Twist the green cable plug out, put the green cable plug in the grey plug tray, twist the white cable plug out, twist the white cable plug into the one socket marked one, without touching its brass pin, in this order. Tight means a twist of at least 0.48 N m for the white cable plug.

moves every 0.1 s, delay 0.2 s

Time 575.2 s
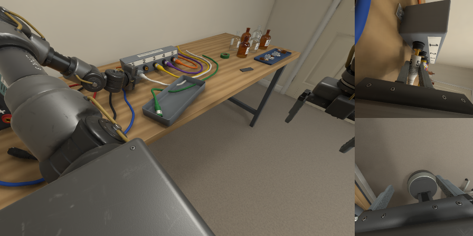C544 R587572309500600500562500421110e578489242 L452594430529534589531408525024e397522343

L501498498501502496500
L501498498501504492500
L501497498501506489500
L502497499502507488500
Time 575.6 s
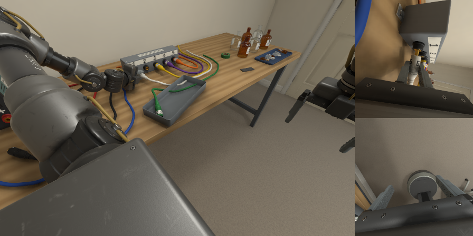C545 R587572309500600500562500421110e578489241 L453594429532533589528407524024e397522341

L502497499502507489500
L501497499501506491500
L500498499500503494500
R499500500 L499498499500501497500
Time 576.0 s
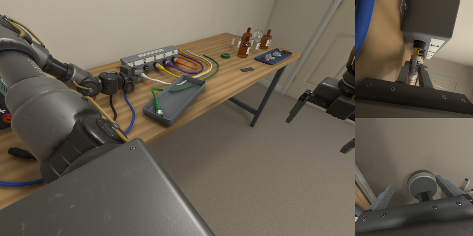C545 R587572308500600500561500421110e579489241 L454593428544525586516403520024e395526342

hold
R500500500
L500499499499500500500
L501499499495499505500
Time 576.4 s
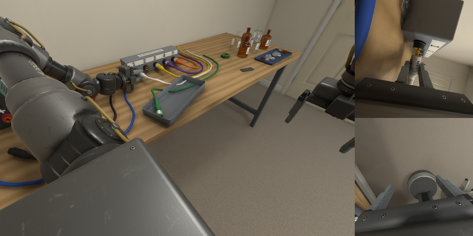C545 R587572309500600500562500421110e578489241 L454593428546524585513403520024e395526342

L501500500490497510500
L501499499488496512500
L502499498487496512500
L500500498486496512500
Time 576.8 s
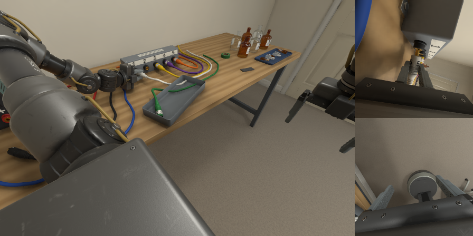C545 R587572309500600500562500421110e579489241 L454593429541536584522407530024e398518340

L498500497486495511500
L496499495486495511500
L495500494486495511500
L493501493486495511500
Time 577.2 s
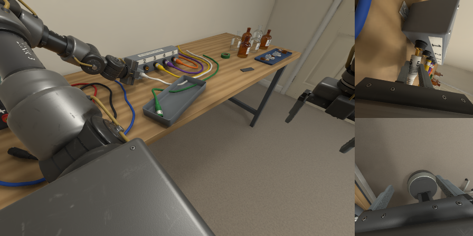C545 R587572309500600500562500421110e578489241 L453593428527558577534420549024e405507340

L492503493486495511500
L491504492485496510500
L490505492485496510500
L490505493485496510500
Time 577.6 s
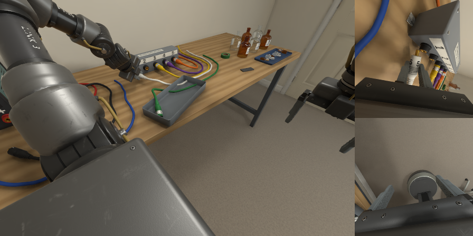C545 R587572309500600500562500421110e578489241 L450594425511576564542438567024e416498343

L490506494485496510500
L492506494485495509500
L492506494485495509500
L494505495485496509500
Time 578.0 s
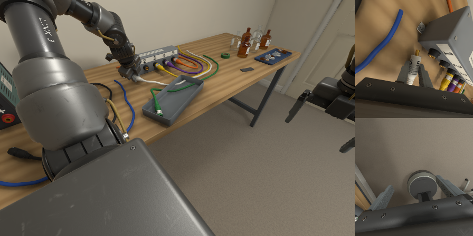C545 R587572309500600500562500421110e578489241 L446597422495589545544461581024e428495348

L495504497484496509500e540503518
L497503499484495509500
L498503499485495508510
L499501500491497505508
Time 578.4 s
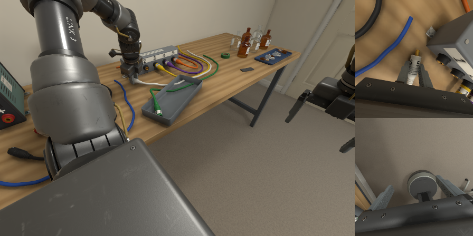C545 R587572309500600500562500421110e578489241 L444599421481595523542487590024e444496356

L500500500
hold
L500499499499501501500
L501500499495501502500
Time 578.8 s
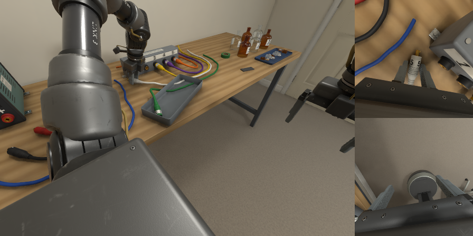C545 R587572309500600500562500421110e578489241 L444600420474596511538499592032e450498359

L502500499490501503500
L503499499487501503500
L502498499487501504500
L502498498487501504500
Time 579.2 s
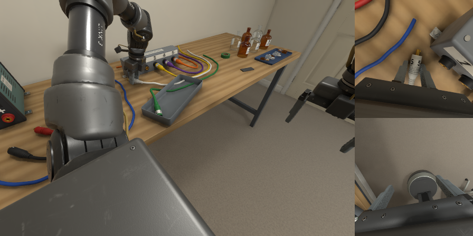C545 R587572309500600500562500421110e578489241 L444599420471596502540510591032e458501362

L502498498488501503500
L502499499492500502500
hold
hold
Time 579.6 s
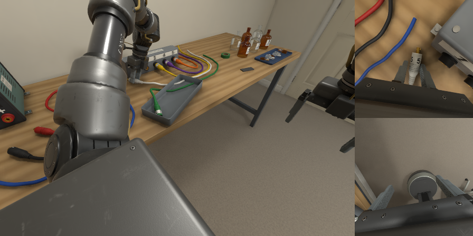C545 R587572309500600500562500421110e578489241 L445599420467593485540528587032e468508366

hold
L500500500500499500500
L500500502500497500468
hold
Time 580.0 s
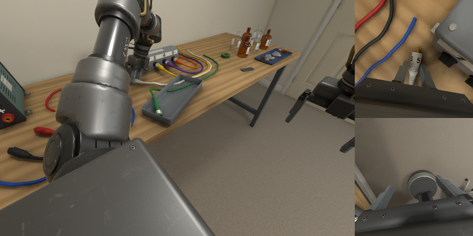C544 R587572309500600500562500421110e578489241 L445599420466593484539529587032e469508366

L500500500
hold
L500500499502500499500
L499500499508500497500
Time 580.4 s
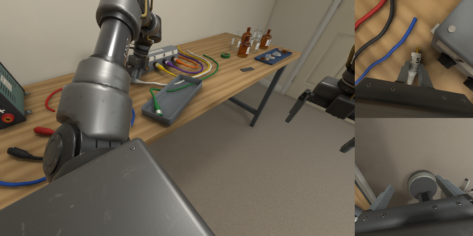C544 R587572309500600500562500421110e578489241 L445599420467593483537529588024e469509367

L499500498514500494500
L499500498517500492500
L499500498517500492500
L499502498511500495500
